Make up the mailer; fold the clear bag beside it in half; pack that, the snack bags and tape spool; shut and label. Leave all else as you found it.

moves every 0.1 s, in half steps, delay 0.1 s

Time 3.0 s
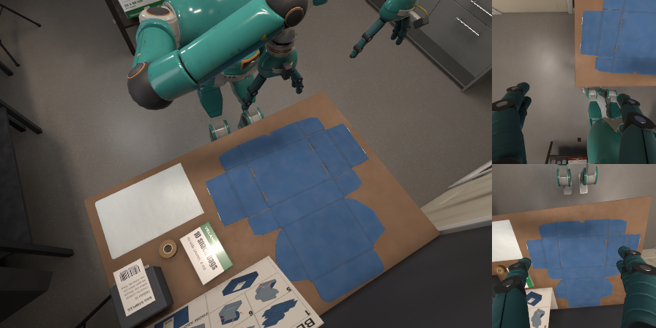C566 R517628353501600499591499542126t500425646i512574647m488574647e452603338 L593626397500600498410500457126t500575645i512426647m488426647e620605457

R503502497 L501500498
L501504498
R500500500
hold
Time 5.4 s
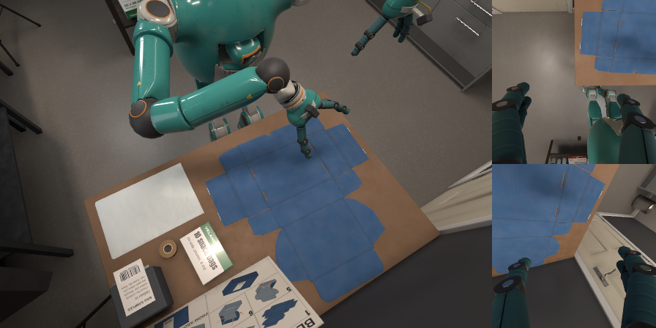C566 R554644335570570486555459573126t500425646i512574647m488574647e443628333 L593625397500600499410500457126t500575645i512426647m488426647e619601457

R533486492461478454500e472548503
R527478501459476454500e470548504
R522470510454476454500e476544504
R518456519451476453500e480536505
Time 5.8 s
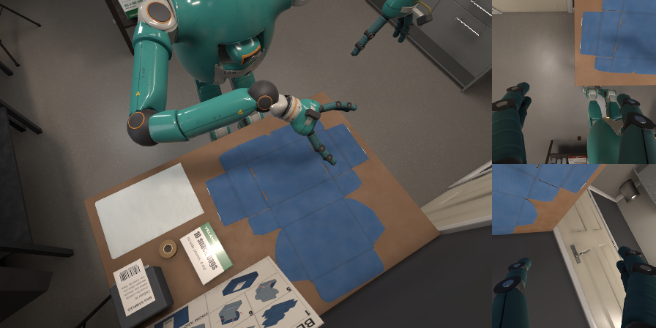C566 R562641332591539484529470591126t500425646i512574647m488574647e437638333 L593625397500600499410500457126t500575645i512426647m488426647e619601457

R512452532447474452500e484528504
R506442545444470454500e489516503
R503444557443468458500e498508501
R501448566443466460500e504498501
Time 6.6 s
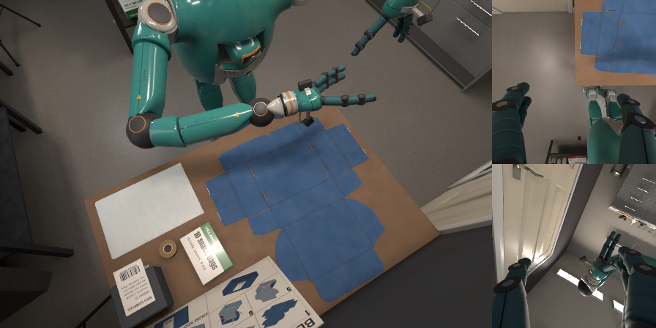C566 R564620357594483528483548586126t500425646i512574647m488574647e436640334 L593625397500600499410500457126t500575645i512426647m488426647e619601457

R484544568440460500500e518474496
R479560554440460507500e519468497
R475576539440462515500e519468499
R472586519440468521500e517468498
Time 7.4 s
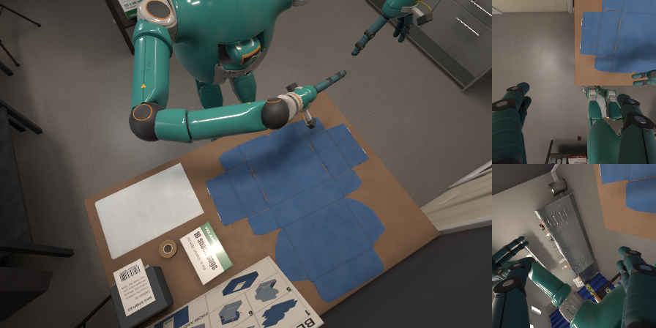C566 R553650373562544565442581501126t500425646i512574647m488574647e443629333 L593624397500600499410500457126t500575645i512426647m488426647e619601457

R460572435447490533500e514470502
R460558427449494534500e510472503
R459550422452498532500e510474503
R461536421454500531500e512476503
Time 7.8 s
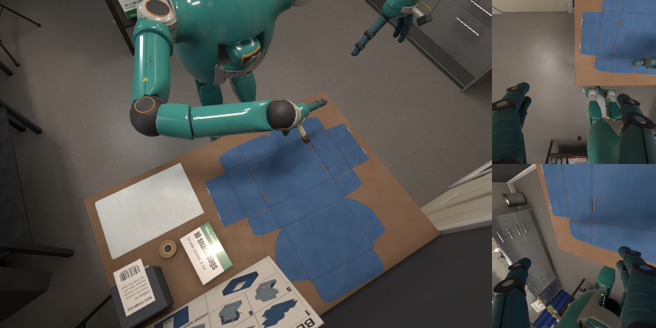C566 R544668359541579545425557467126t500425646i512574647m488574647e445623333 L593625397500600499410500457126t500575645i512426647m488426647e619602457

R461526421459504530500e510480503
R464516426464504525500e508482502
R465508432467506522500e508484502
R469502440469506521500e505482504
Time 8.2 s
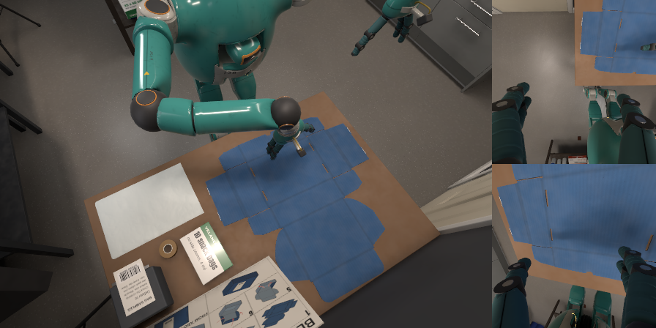C566 R533675340520597514414525455126t500425646i512574647m488574647e447618334 L593625397500600499410500457126t500575645i512426647m488426647e619602457

R473498447474506518500e510488503
R477498454477506515500e506492502
R483496464482504512500e506492502
R488492476487504509500e506494502
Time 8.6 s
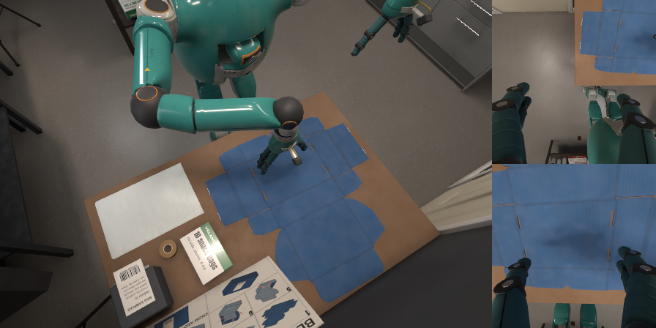C566 R528675329509600497410507456126t500425646i512574647m488574647e448616334 L593625397500600499410500457126t500575645i512426647m488426647e619602457

R492496485493502504500e502496501
hold
R499500498
hold
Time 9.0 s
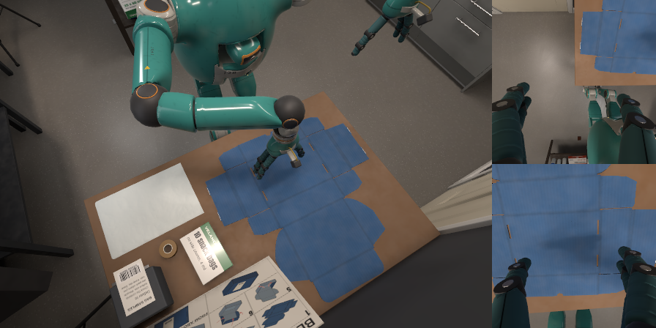C566 R525673325505599491409501458126t500425646i512574647m488574647e448615334 L593625397500600499410500457126t500575645i512426647m488426647e619602457

hold
hold
R500514500501500502500t500508500i500492500m500492500 L507526475498500501500t500492500i500509500m500509500e498494499
R498528499t500512500i500488500m500488500 L514550450495500503500t500488500i500512500m500512500
R498534499503502503500t500511500i500489500m500489500 L518558441495502505500t500489500i500511500m500511500
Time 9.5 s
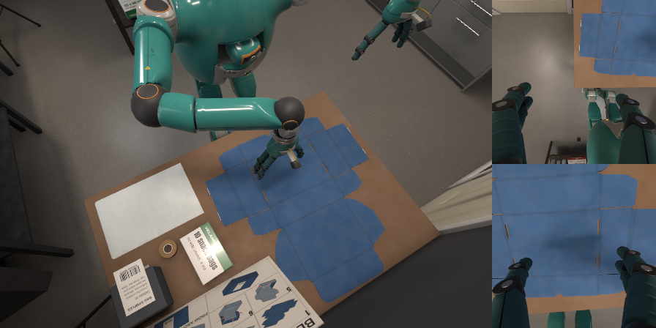C566 R525675325504600491409500457122t500430646i512569647m488569647e449616334 L594628393499600498410499457122t500571646i512431647m488431647e619601457

R498532499t500509499i500490499m500490499 L517560438495502505500t500491500i500511500m500511500
R500530500504500501500t500507500i500489500m500489500 L516558440493500502500t500493500i500511500m500511500
R498532499506500502500t500506500i500489500m500489500 L516558442493500502500t500494500i500511500m500511500
R498532499t500506500i500488500m500488500 L516558442493500502500t500494500i500511500m500511500
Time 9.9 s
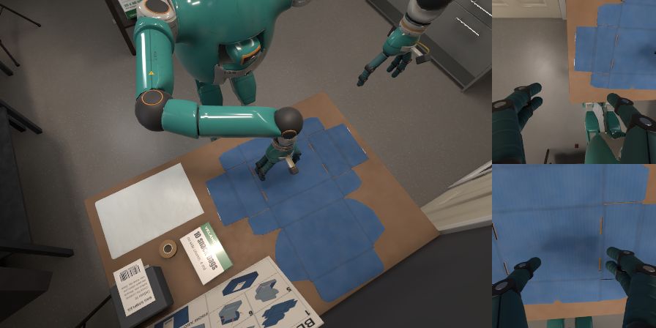C566 R525682325502600494409500458096t500441646i512555647m488555647e449620334 L598641380497600494409495458096t500559646i512446647m488446647e620606451

R498530499504500501500t500507500i500489500m500489500 L516558440493500502500t500494500i500511500m500511500
R498530499503500503500t500507500i500489500m500489500 L516558440493500502500t500493500i500511500m500511500
R498528499503500503500t500508500i500495500m500495500 L514556440493502502500t500492500i500504500m500504500e496520468
R500524500t500509500i500495500m500495500 L512556439493502502500t500491500i500505500m500505500
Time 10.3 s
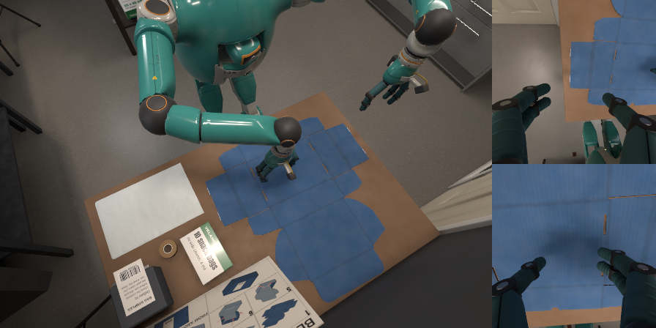C566 R524689325501600497409499458075t500449646i512542647m488542647e450623334 L601654366494599490409491459076t500551646i512458647m488458647e620612444

R500520500t500509500 L510556439493500502500t500491500
R500518500t500500499 L504558439495500503500t500502500i500501500m500501500e490538454
R500514500t500513498i500487498m500487498 L499554435497500503500t500493499i500508499m500508499e485540448
R500512500t500502500i500498500m500498500 L491554435499500504500t500497500i500501500m500501500
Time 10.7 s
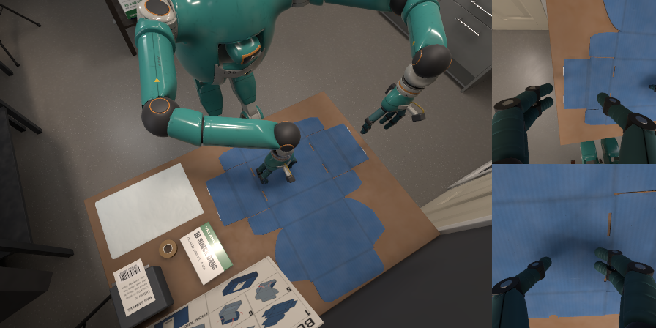C566 R524693325500600498409499458065t500456645i512538647m488538647e451626334 L603667353492599487409487460067t500545646i512461647m488461647e618618435

R498512499t500516498i500490498m500490498 L484554436499500504500
R500510500t500498501i500506501m500506501 L480548435t500498500
R500512500 L476548435501500502500i500499500m500499500
R500512500 L472548436501500504500
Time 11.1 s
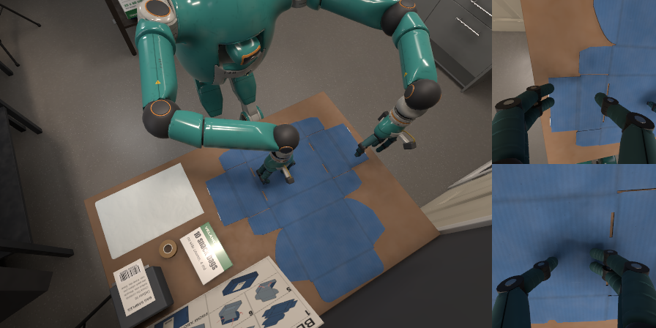C566 R524696325500600498409499458051t500465645i512533646m488533646e451627334 L599678339489599488410485460061t500540646i512462647m488462647e612625421

R500512500i500503500m500503500 L472548436501500502500
R500514500 L474548443501500502500
R498520499 L478548452
R498524499 L487548472
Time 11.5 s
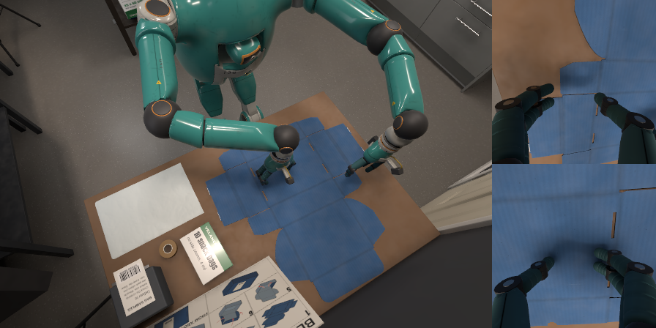C566 R524697325500600497409499458059t500461646i512538646m488537646e451628334 L593689326485598490410483459060t500539646i512462647m488462647e601631407

R498528499t500499500m500502501 L493544486500500500500
R498534499 L497528495
R498538499
Rm500501502
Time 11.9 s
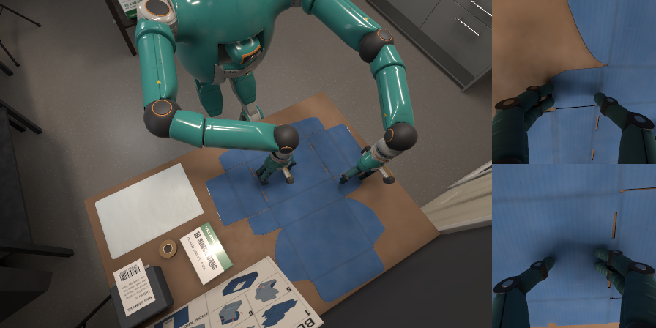C566 R525697325501600497409499458059t500462645i512539646m488538645e451628334 L591696324486598490410483459060t500539646i512462647m488462647e597635403

hold
Rt500497501i500499501
hold
Rm500501503 Lm500499500
Ri500498501 L494504492
Rt500496501 L486504490
Ri500498501m500501503 L482504489
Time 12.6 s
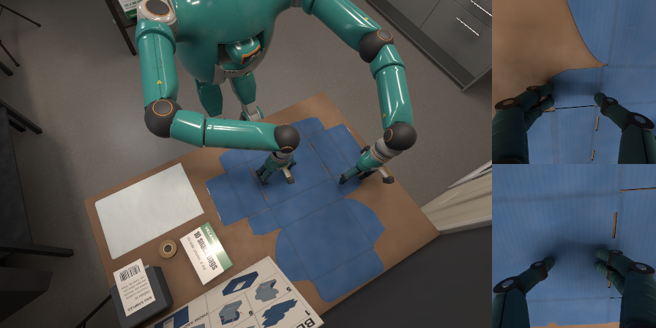C566 R525697325500600497409499458059t500462645i512539646m488538646e452628334 L591696324486599490410483459061t500539646i512461647m488461646e596635403

L482502489
L486498490m500504501
Rt500495502 L490488491i500507499m500506500
L490474491i500509499m500508500
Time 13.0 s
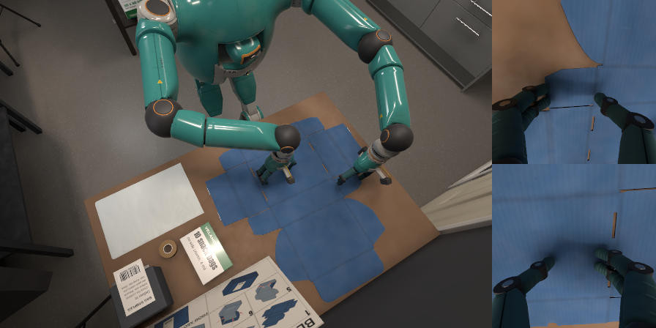C566 R525697325499600497409498458059t500462645i512539647m488538646e452628334 L589696323487599490410484459067t500539646i512456647m488456647e595635402

L490462491i500511499m500510500
Rt500494501i500497500 L486454490i500512499m500511500
L488456491i500512499m500512500
Rt500494501 L514492504i500512499m500512499
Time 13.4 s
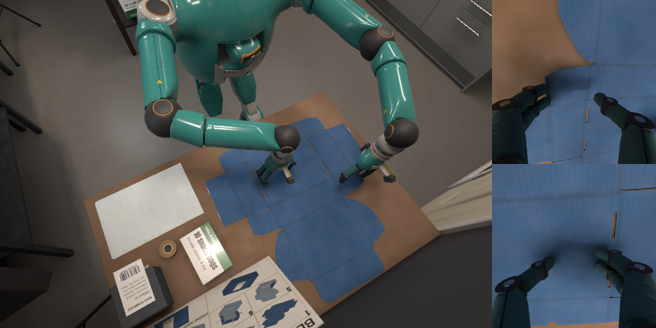C566 R525697325500600497409499458059t500462646i512539647m488538647e452628334 L588688322487599490410484459065t500539646i512457647m488457647e595631402

L541536515i500510499m500511499
R498540499 L536558512i500499500m500505499
L512554501i500495501m500497500
Rt500494501m500502502 L499536496i500494501m500494500
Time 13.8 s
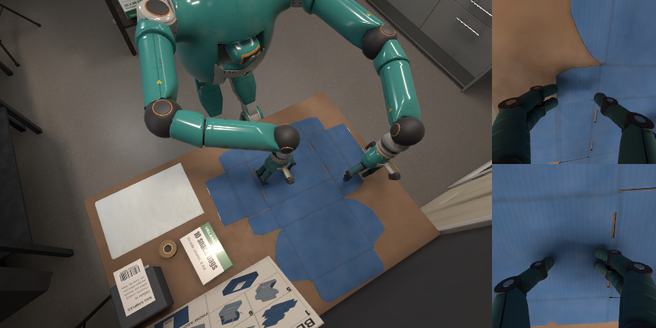C566 R524697325500600497409499458059t500461646i512538647m488537647e452628334 L593692325486598490410483459054t500539646i512468646m488469646e598633404

Lm500494501
Ri500499500m500503502 Lm500495501
Li500498500m500495501
Rt500494500 Lm500495500
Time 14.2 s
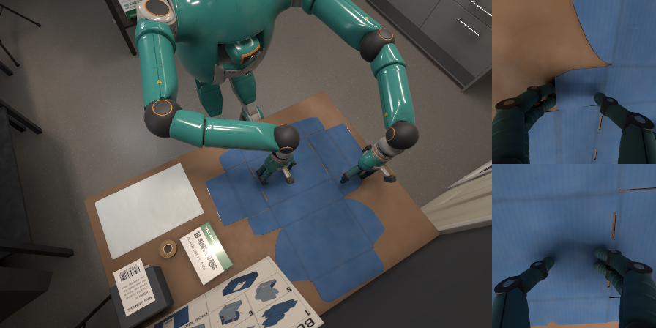C566 R524697325500600497409499458059t500461646i512537647m488537647e452628334 L592696325486598490410483460058t500539646i512463647m488465646e598635404

Lm500494500
Rt500493500
Lm500494501
Rm500504502 L498504493
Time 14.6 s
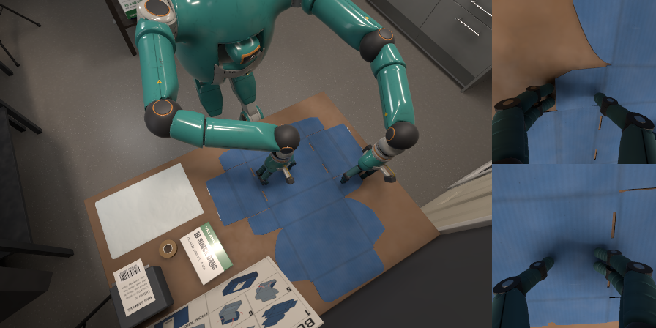C566 R524697325500600497409499458059t500461645i512537647m488537646e452628334 L592696324486598490410483460060t500539646i512462647m488463646e598635404

L491504489
Ri500500499 L483504487
L479504486i500501500
L479496486m500501500
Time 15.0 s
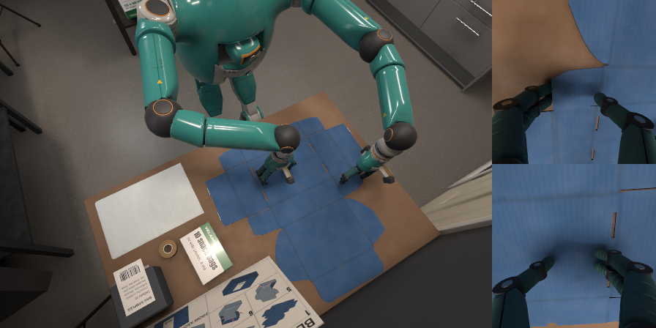C566 R525697325500600497409498458059t500461645i512538647m488538646e452628334 L591696324486599490410483459064t500539646i512459647m488457647e596635403

Rt500493502i500501501m500504503 L482480489499500504500i500507500m500504500
Rt500492502i500501501 L481462487495500509500i500511500m500508500
L472448482491502518500i500513500m500510500
L455448475493502519500i500515500m500512500
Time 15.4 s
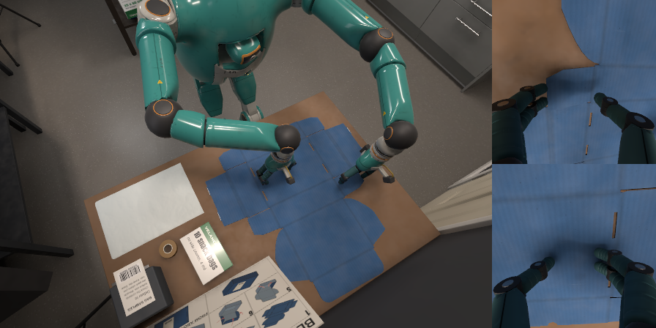C566 R525697325500600497409499458059t500462645i512538647m488539646e452628334 L589691322485598489411482458069t500539646i512453647m488453647e596633403

Rt500491501 L444456470498502508500i500512499m500507500
L432472467496500493500i500508499m500501500
L420492466491498479500i500505499
Rt500491501 L416516465487498478500i500503500
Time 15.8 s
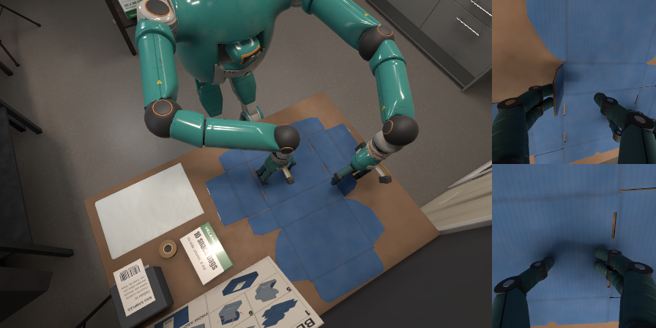C566 R524697325500600498409499458059t500461646i512538647m488538646e452628334 L576682317480597485412475460057t500539646i512466646m488463647e593630399

L417542463489500487500i500501500
L436562470493500494500i500499500
L462572479
L488534491i500496500
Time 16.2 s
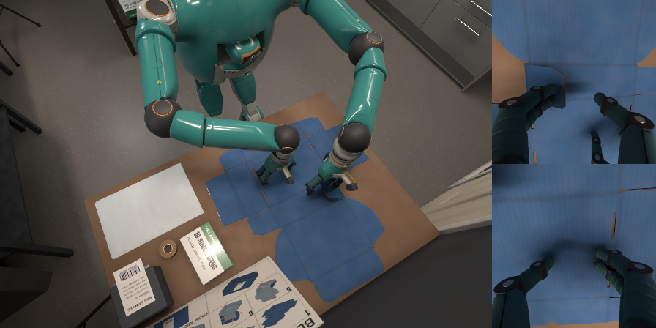C566 R524697325500600497409499458059t500461646i512538647m488537646e452628334 L559689310492597477409483461058t500539646i512467646m488462647e585632394

L503462497i500495501
Rm500505503 L513422512501500502500i500496500
L524412535503500503500
Rt500492500m500506502 L530428558505500504500i500499500
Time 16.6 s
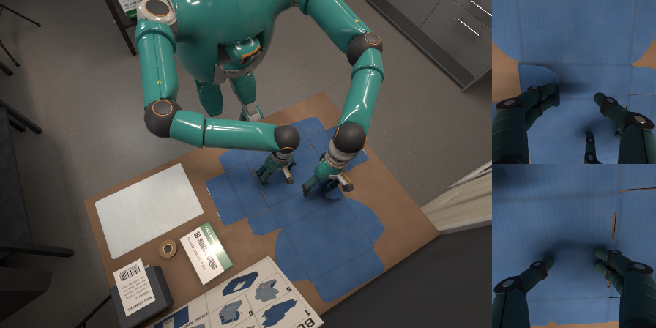C566 R524697325500600498409499458059t500461646i512538647m488537646e452628334 L558684310491597477409483461060t500539646i512463647m488462647e585629394

L531444575509500505500
L530470587509500505500
L528498595509502505500
L527518600509502505500
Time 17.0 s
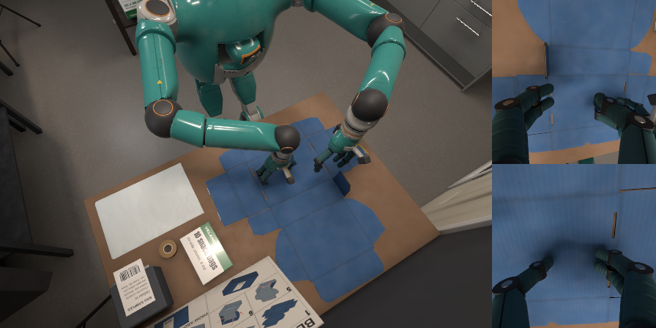C566 R525697325500600497409499458061t500460645i512538647m488538646e452628334 L564671327489598481410482460060t500539646i512462647m488462647e599623405

Rt500494501 L525524600509500505500
Rm500506503 L523528599509500505500
L521528599507500504500e545498579
Ri500499500 L515534597508500502500e539496579
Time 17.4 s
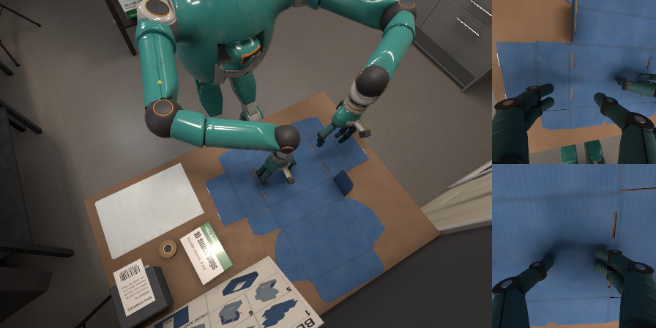C566 R525697325500600497409499459061t500460645i512539647m488538646e452628334 L569675349487598486410482460060t500539646i512462647m488462647e612625422

Rt500495501 L506546593508500502500
L493556585507500504500
L483566576
L481566553
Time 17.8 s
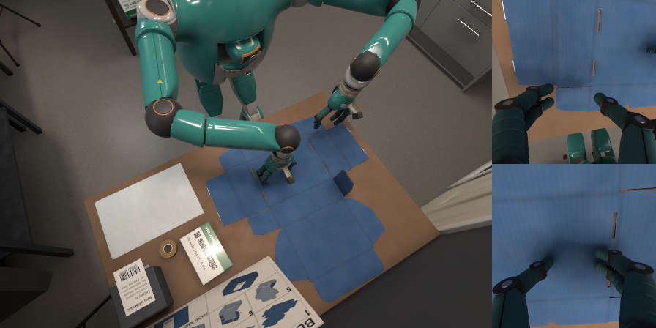C566 R525697325500600497409498459061t500461645i512538647m488538646e452628334 L570684370486598490410483459060t500539646i512462647m488462647e620625438

L487564525
Ri500499500 L493548504
L497524497
Rt500496502 L501512496501500502500
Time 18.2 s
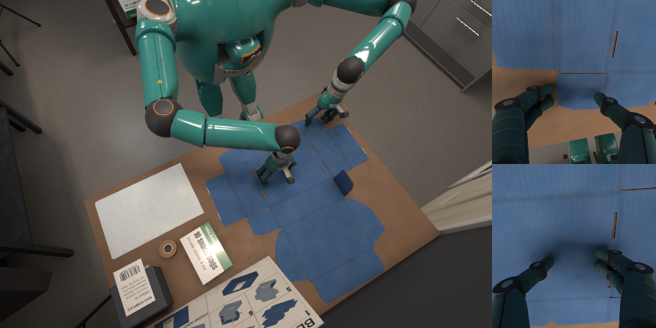C566 R525697325500600497409498459060t500461645i512538647m488538646e452628334 L567696378485598490410483459060t500539646i512462646m488463646e621630442

hold
Rt500496501 L499512496501500502500
Lm500498501
hold
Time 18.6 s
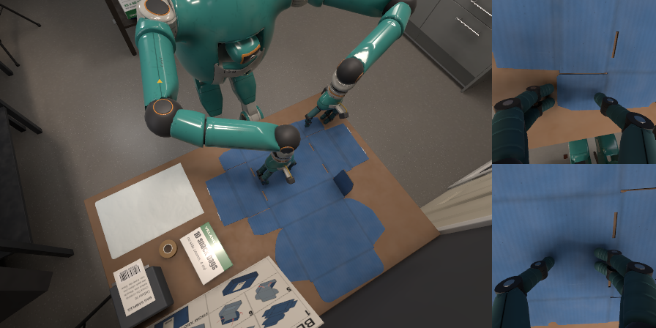C566 R525697325500600497409499458060t500462646i512538647m488539647e452628334 L567696378486599491410483459060t500539646i512462646m488463646e621630441

Rm500505502 L497510495i500499501
L493508494
L488506491
L486504490
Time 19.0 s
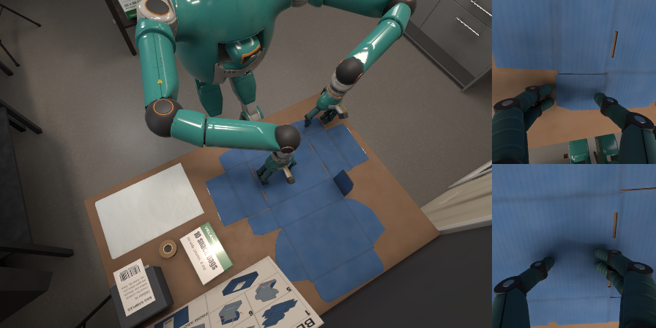C566 R525697325500600497409499458060t500462646i512538647m488539647e452628334 L567696378486599491410484459061t500539646i512461647m488461646e620631441

Rm500504502 L486502490i500502500
Ri500501500 L486502490
L488498491m500502500
Rt500495501 L492492492i500504500m500504500
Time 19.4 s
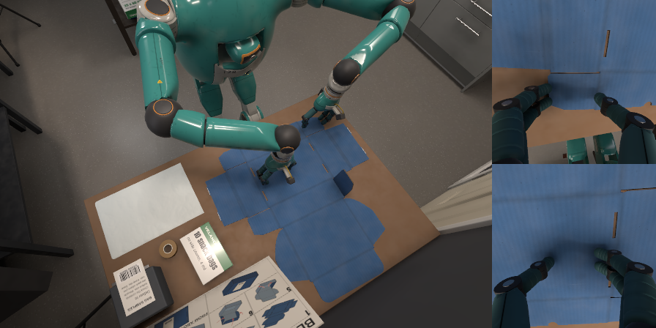C566 R525697325500600497409499458060t500462645i512538647m488539646e452628334 L564695377486599491410483459063t500539646i512459647m488458647e620631438

L496482493i500506500m500505500
Rm500503503 L496468493i500508500m500507500
L492458492i500508499m500508500e498474493
L489452489i500509499
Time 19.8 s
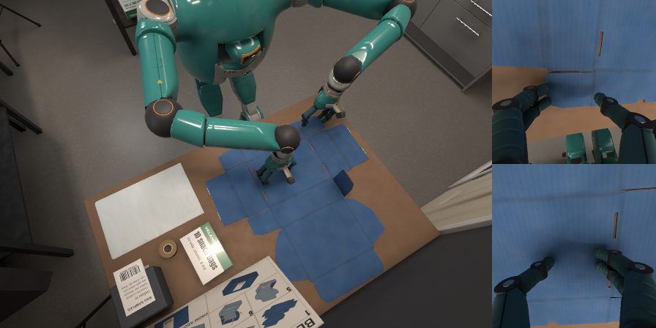C566 R525697325500600497409499458060t500462645i512538647m488539646e452628334 L563691376485599491411483459065t500539646i512458647m488458647e620630438

Rt500494500 L505474497i500509499m500508499
L536516512i500508499m500507499
Rm500503502 L545550516i500501500m500501500
L523558506i500497500m500497500
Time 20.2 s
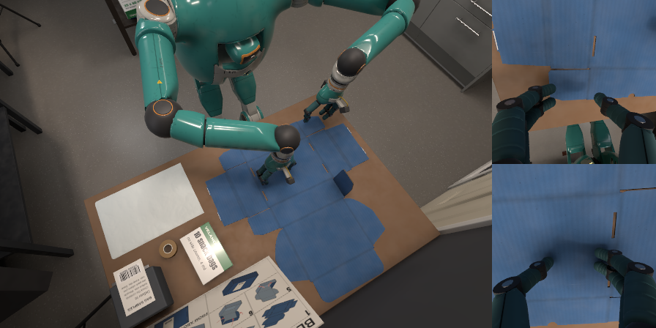C566 R525697325499600497409498459061t500460645i512538647m488538646e452628334 L567689378485598491411483459056t500539646i512467646m488466646e621627442

Rt500496501 L503546497i500496501
L498522493
Li500498500
Ri500499500 Lm500499500
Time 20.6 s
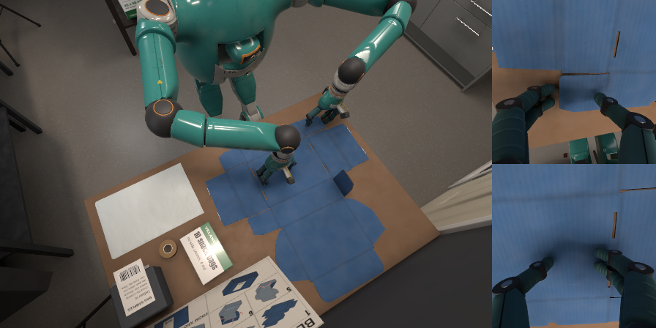C566 R525697325500600497409498458060t500461645i512538646m488538646e452628334 L568696378485598491410483459059t500539646i512463647m488463646e621630442

Rm500503503 Li500498500
L497504495m500498500
L488502491
L481502487
Rt500496501 L479502486i500499500
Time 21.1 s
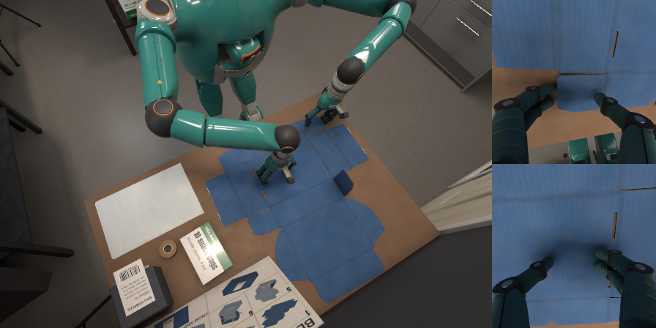C566 R525697325500600497409498458060t500461645i512538647m488538646e452628334 L567696378485598491410483459061t500539646i512462646m488462646e621630441

L483492487m500501501
L486478490i500504500
Ri500501500 L484462489495500509500i500507500m500508500
Rt500496502 L477450485491500516500i500509500m500510500
